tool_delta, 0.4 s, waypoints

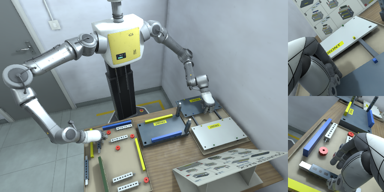R -298 829 462, -5 97 23, 97 -1 24, 30, tips 15 28 134, 26 74 136, 7 74 135, -11 43 72. L 412 839 663, 6 98 -20, -27 21 94, 0, tips 22 -47 87, 18 -52 135, 7 -47 80, -11 -44 71. Base. Camera 871, -2 71 71, 100 2 0

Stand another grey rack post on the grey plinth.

R500498499500507500501t500501500m500500501r500500500 L500500500t500500500i500500500m500501501r500500500 B500500500
